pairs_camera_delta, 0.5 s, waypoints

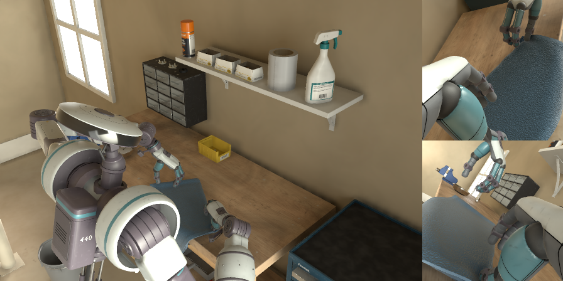R 0 342 1808, -18 45 87, -33 -87 38, 45, tips 22 25 153, 30 91 155, 6 91 155. L -202 186 1903, -13 85 51, -99 -14 -3, 56, tips 21 -20 153, 30 -96 155, 6 -96 155. Camera 1255, -3 -86 -50

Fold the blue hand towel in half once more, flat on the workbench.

R: position x=+30 y=-14 z=+29 rotation rx=-1.6 ry=+0.9 rz=-0.1 grip=+4 thumb thumb_x=-3 thumb_y=-4 thumb_z=+0 index index_x=+0 index_y=+0 index_z=+0 middle middle_x=+0 middle_y=+0 middle_z=+0 | L: position x=+0 y=+0 z=+1 rotation rx=+0.0 ry=-0.1 rz=+0.0 grip=-1 thumb thumb_x=+0 thumb_y=+0 thumb_z=+0 index index_x=+0 index_y=+0 index_z=+0 middle middle_x=+0 middle_y=+0 middle_z=+0
